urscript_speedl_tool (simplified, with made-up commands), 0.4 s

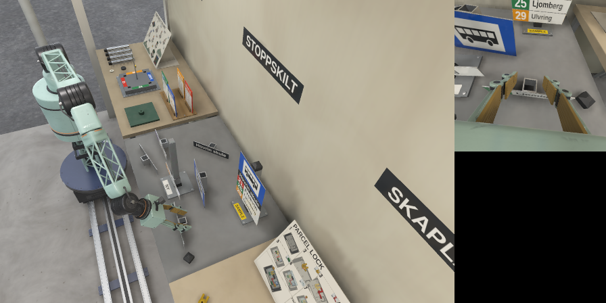R -153 1328 743, 64 73 22, 31 1 -95, 76. Base. Camera 1379, 3 74 67, 100 -4 0

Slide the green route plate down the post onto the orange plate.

speedl(in_tool([0.000, 0.001, 0.021, 0.00, 0.00, 0.00]), a=5)
rq_move(145)
set_base([0.000, 0.000, 0.000])
